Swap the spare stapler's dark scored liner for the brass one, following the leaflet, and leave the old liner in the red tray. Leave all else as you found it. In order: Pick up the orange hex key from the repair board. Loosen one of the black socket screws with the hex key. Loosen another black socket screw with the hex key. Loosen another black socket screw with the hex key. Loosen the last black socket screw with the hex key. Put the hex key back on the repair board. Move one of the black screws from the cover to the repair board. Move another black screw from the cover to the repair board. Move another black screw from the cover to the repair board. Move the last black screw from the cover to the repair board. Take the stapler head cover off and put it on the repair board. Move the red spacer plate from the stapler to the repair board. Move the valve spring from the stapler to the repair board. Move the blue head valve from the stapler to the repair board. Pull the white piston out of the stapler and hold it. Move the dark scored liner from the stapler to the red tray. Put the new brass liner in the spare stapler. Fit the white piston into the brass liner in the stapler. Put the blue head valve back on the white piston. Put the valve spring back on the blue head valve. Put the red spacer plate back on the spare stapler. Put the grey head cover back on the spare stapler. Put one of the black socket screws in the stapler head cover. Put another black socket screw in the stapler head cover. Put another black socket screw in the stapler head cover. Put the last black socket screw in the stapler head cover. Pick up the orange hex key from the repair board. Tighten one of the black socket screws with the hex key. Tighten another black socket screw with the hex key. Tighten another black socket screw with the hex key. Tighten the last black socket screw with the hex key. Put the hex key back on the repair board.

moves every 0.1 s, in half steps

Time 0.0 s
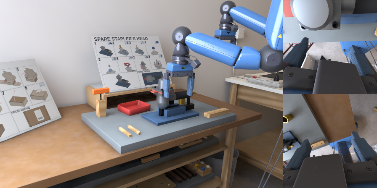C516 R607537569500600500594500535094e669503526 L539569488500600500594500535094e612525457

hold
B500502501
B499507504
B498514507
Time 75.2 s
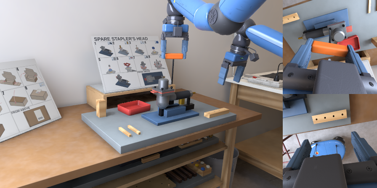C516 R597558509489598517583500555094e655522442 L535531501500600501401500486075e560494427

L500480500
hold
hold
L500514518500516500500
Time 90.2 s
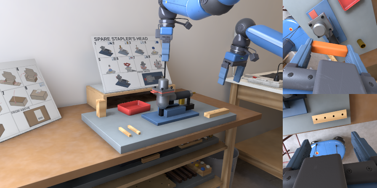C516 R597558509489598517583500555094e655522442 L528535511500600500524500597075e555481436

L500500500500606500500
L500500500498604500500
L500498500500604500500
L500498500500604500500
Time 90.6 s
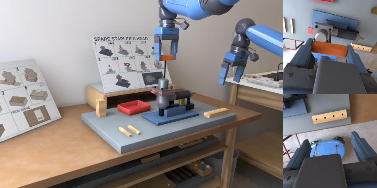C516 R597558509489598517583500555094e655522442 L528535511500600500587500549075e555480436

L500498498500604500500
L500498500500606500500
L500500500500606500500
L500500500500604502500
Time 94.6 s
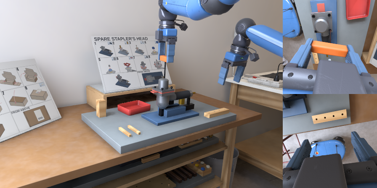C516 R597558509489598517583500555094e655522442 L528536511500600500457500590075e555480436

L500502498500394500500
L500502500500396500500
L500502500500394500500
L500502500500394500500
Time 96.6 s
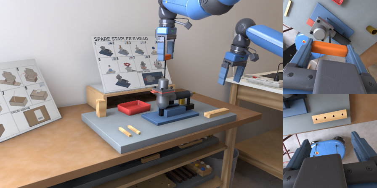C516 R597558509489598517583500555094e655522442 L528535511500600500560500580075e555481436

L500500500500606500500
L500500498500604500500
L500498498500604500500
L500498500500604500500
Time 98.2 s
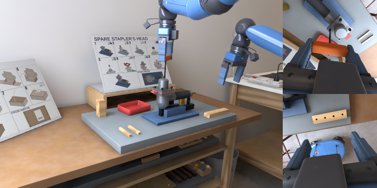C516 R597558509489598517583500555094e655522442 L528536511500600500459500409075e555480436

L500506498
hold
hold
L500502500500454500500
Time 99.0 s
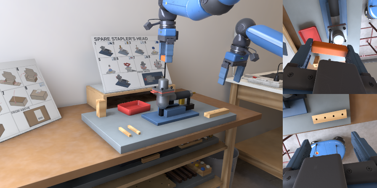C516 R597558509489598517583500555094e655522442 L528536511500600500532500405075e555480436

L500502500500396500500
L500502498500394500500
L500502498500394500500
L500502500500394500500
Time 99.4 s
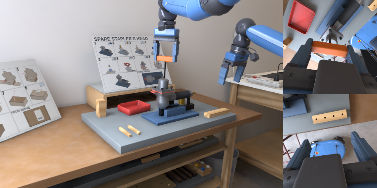C516 R597558509489598517583500555094e655522442 L528536511500600501591500458075e555481436

L500502500500394500500
L500502500500394498500
L500502500500394498500
L500502500500394500500
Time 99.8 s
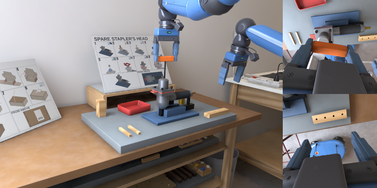C516 R597558509489598517583500555094e655522442 L528536511500600500593500537075e555480436

L502502500500394500500
L502502498500394500500
L500502500500396500500
L500502500500396498500
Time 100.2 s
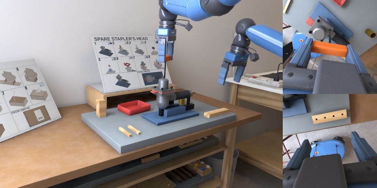C516 R597558509489598517583500555094e655522442 L528536511500600500537500593075e555481436

L500502500500394498500
L500502500500394500500
L502502500500394500500
L500502500500394500500
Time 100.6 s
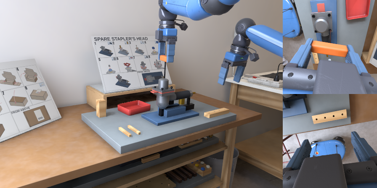C516 R597558509489598517583500555094e655522442 L528536511500600500457500590075e555480436

L500502500500394500500
L500502500500394500500
L500502500500394500500
L500502500500396498500
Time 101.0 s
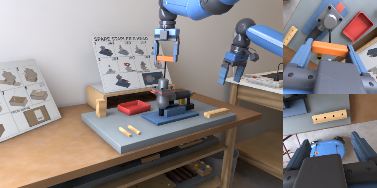C516 R597558509489598517583500555094e655522442 L528536511500600500405500531075e555480436

L500502500500402498500
L500496500500440500500
L502488500500488500500
L502488500500540500500
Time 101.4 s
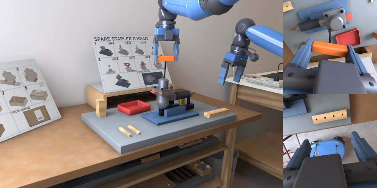C516 R596558509489598517583500555094e655522442 L528536511500600500401500487075e555480436

L502490498500580500500
L502496498500596500500
L500500498500598500500
L500500500500600500500
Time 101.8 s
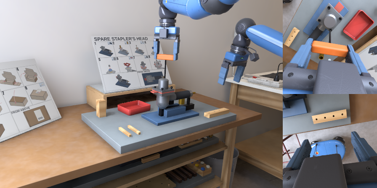C516 R597558509489598517583500555094e655522442 L528535511500600500415500553075e555480436

L500500500500598500500
L500498500500598500500
L500498498500600500500
L500498498500600500500
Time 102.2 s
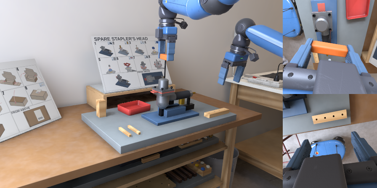C516 R597558509489598517583500555094e655522442 L528535511500600500476500597075e555480436

L500500498500598500500
L500500498500598500500
L500500500500600500500
L500498500500600500500
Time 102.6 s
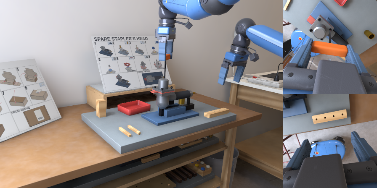C516 R597558509489598517583500555094e655522442 L528535511500600500550500586075e555480436

L500498500500600500500
L500500498500600500500
L500498498500598500500
L500498500500598500500
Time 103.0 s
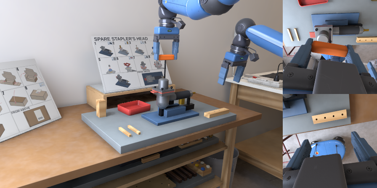C516 R597558509489598517583500555094e655522442 L528535511500600500596500527075e555480436

L500498500500600500500
L500500500500600502500
L500500500500598502500
L500498500500600500500
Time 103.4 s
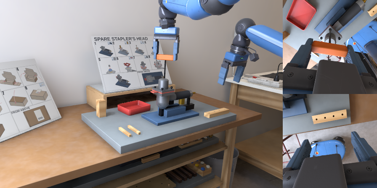C516 R597558509489598517583500555094e655522442 L528535511500600500588500452075e555480436

L500498500500592500500
L500504500500556500500
L500508500
L500508500
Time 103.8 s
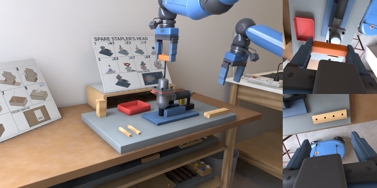C516 R597558509489598517583500555094e655522442 L528536511500600500558500419075e555480436

L500506498500500500500
L500504498
hold
hold
L500502500500458500500
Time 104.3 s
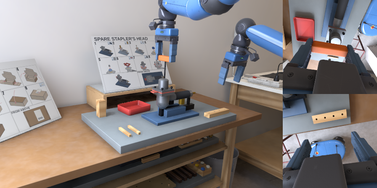C516 R597558509489598517583500555094e655522442 L528536511500600500558500419075e555480436

L500502500500414500500
L500502498500400500500
L500502498500400500500
L500502498500400500500
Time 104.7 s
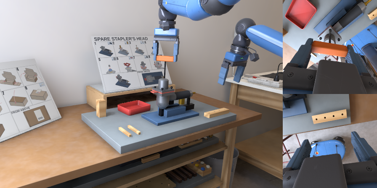C516 R597558509489598517583500555094e655522442 L528536511500600500597500476075e555481436

L500502500500400500500
L500502500500400500500
L500502500500400500500
L500502500500400500500
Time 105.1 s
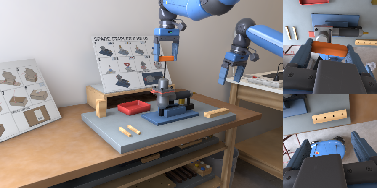C516 R597558509489598517583500555094e655522442 L528536511500600500587500550075e555480436

L500502500500400500500
L500502500500400500500
L500502498500400500500
L500502498500400500500
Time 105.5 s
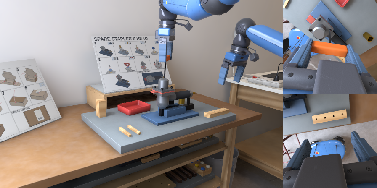C516 R597558509489598517583500555094e655522442 L528536511500600500528500596075e555480436

L500502500500400500500
L500502500500400500500
L500502500500400500500
L500502500500400500500
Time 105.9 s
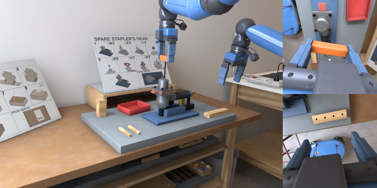C516 R597558509489598517583500555094e655522442 L528536511500600500453500588075e555480436

L500502500500400500500
L500502500500400500500
L500502500500400500500
L500502500500400500500
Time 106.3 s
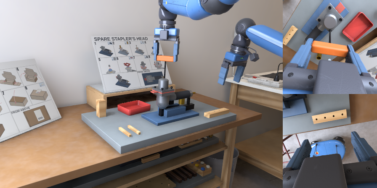C516 R597558509489598517583500555094e655522442 L528536511500600500405500530075e555480436

L500500500500408500500
L500490500500444500500
L500480500500482500500
L500484500
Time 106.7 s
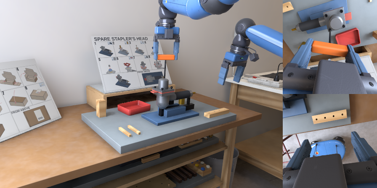C516 R597558509489598517583500555094e655522442 L528534511500600500401500486075e555480436

L502492498
hold
hold
L482502500500516500500
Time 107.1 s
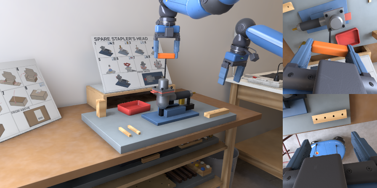C516 R597558509489598517583500555094e655522442 L528533511500600500401500486075e555480436

L464502500500532500500
L459500490500538500500
L464498480500538500500
L473500469500536500500
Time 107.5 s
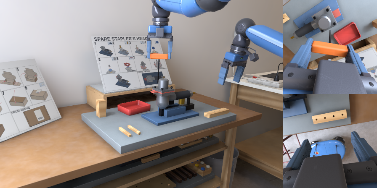C516 R597558509489598517583500555094e655522442 L520534509500600499401500513075e551478435

L484498465500542500500
L493500477500566500500
L499500492500588500500
L500498500500600500500
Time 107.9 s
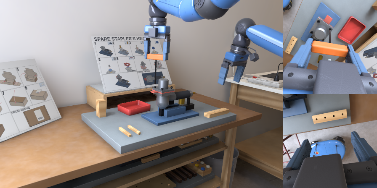C516 R597558509489598517583500555094e655522442 L517534504500600500419500559075e550484432

L500500500500602500500
L500500500500602500500
L500500500500602500500
L500498498500602500500
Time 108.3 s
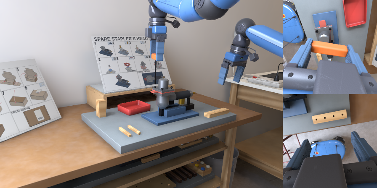C516 R597558509489598517583500555094e655522442 L517534504500600500486500599075e550484432

L502498498500602500500
L502500500500602500500
L500500500500602500500
L500500500500602502500
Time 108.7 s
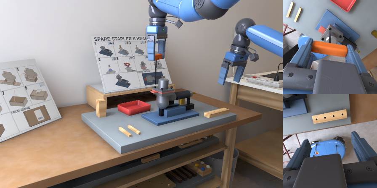C516 R597558509489598517583500555094e655522442 L517534504500600500560500580075e550484432

L500500500500602502500
L500500500500602500500
L500498498500602500500
L500498498500602500500
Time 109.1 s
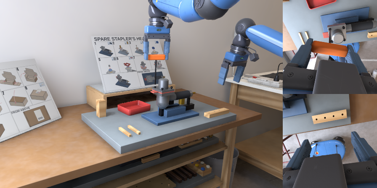C516 R597558509489598517583500555094e655522442 L517534504500600500599500513075e550484431

L500500500500602500500
L500500500500602502500
L500498500500602502500
L500498500500602500500
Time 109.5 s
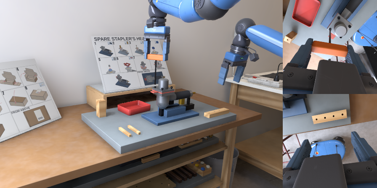C516 R597558509489598517583500555094e655522442 L517534504500600500579500439075e550484431

L500500500500602500500
L500500500500602500500
L500498500500594500500
L500498500500558500500
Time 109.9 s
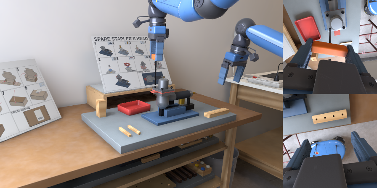C516 R597558509489598517583500555094e655522442 L517534504500600500514500401075e550483432

hold
L502498500500502502500
hold
L500500500500500500500
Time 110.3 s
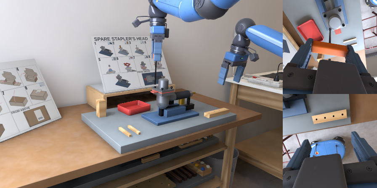C516 R597558509489598517583500555094e655522442 L517534504500600500505500400075e550484432

L500500500
hold
hold
L500508498
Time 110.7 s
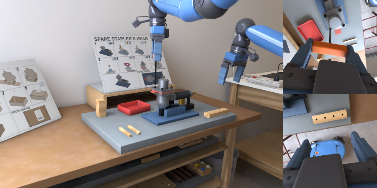C516 R597558509489598517583500555094e655522442 L517535504500600500505500400075e550483432

L502516498
L502514500
L500508500
hold
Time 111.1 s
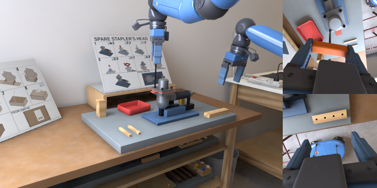C516 R597558509489598517583500555094e655522442 L517537504500600500506500400075e550484432

L500502500
hold
hold
L500502498500456500500
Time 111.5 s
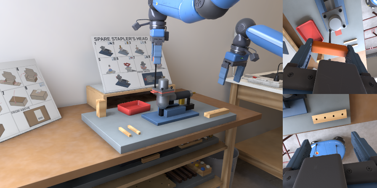C516 R597558509489598517583500555094e655522442 L517537504500600500511500401075e550483432

L500502498500410500500
L500502498500396498500
L500502498500394500500
L502502500500394500500
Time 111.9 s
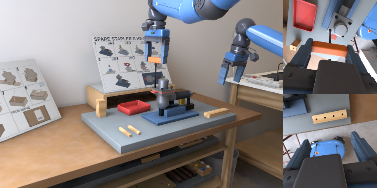C516 R597558509489598517583500555094e655522442 L517537504500600500578500438075e550484431

L502502500500394500500
L500502498500394498500
L500502498500396498500
L502502500500396500500
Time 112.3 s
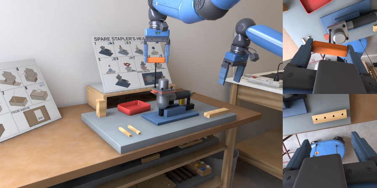C516 R597558509489598517583500555094e655522442 L517537504500600500599500515075e550484431

L502502500500394500500
L500502498500394498500
L500502498500396498500
L502502500500396500500
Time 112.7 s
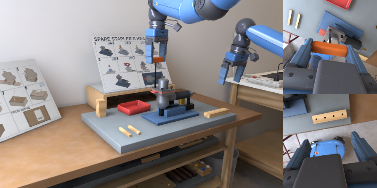C516 R597558509489598517583500555094e655522442 L517537504500600500557500582075e550484431

L502502500500394500500
L502502500500394500500
L500502500500396498500
L500502500500396498500
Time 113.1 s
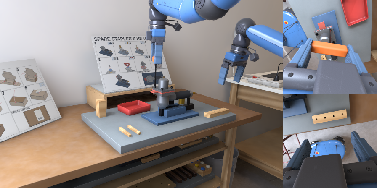C516 R597558509489598517583500555094e655522442 L517537504500600500479500598075e551484431

L502502500500394498500
L502502500500394500500
L502502500500396500500
L500502500500396498500
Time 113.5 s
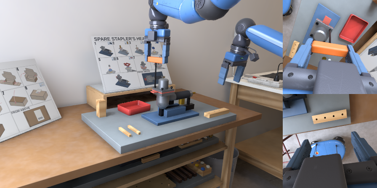C516 R597558509489598517583500555094e655522442 L517537504500600500414500552075e551484432

L500502500500394498500
L502502500500394500500
L502500500500402500500
L500494500500442498500
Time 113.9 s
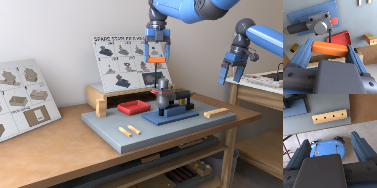C516 R597558509489598517583500555094e655522442 L517537504500600500402500480075e551484432

L500488500500488498500
L502488500500542500500
L502488498500586500500
L502492498500602500500
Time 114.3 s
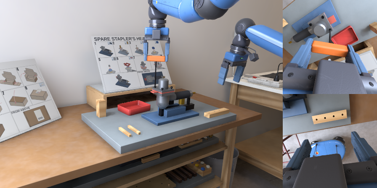C516 R597558509489598517583500555094e655522442 L517535504500600500402500521075e550484432

L502498498500604500500
L502500500500604500500
L500500500500604500500
L498500500500604500500
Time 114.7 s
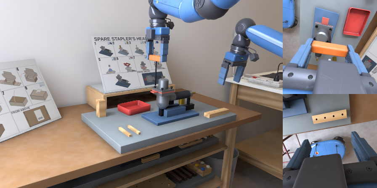C516 R597558509489598517583500555094e655522442 L518535504500600500448500585075e551484432

L500500498500604500500
L500498498500604500500
L500498498500606500500
L500498498500606500500
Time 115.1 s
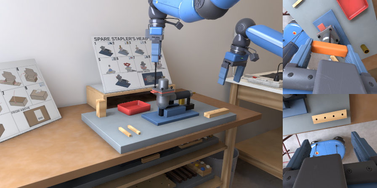C516 R597558509489598517583500555094e655522442 L517535504500600500527500596075e550484432

L500500500500604500500
L500500500500604500500
L500498500500606500500
L500498500500604500500
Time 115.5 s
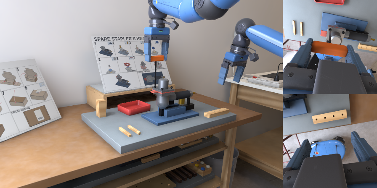C516 R597558509489598517583500555094e655522442 L517535504500600500588500547075e550484432

L500498500500604500500
L500500500500606502500
L500500500500604502500
L502498500500604500500
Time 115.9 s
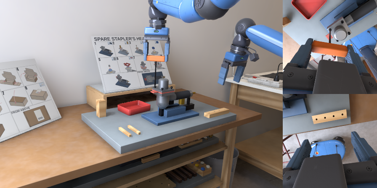C516 R597558509489598517583500555094e655522442 L517535504500600500598500478075e550484432

L500498500500604500500
L500500500500606500500
L500500500500606500500
L500498500500606500500
